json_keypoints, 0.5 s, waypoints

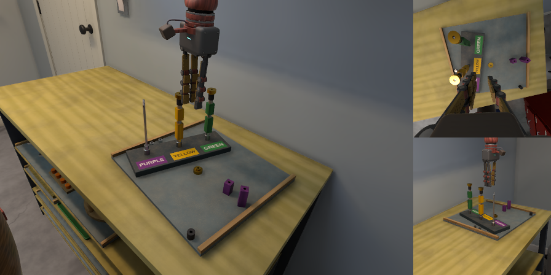R 611 -230 228, -1 2 -100, -38 -92 -1, 29. Base. Camera 107 -547 496, 74 40 -54, 51 -85 8
{"arm": {"points": [612.4, -231.5, 348.5, 620.6, -206.8, 228.8, 601.6, -252.3, 228.2]}, "base": [0.0, 0.0, 0.000]}

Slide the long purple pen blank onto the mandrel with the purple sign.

{"arm": {"points": [566.4, -374.7, 271.8, 560.9, -350.5, 151.8, 572.1, -398.5, 151.8]}, "base": [0.1, 0.0, 0.000]}
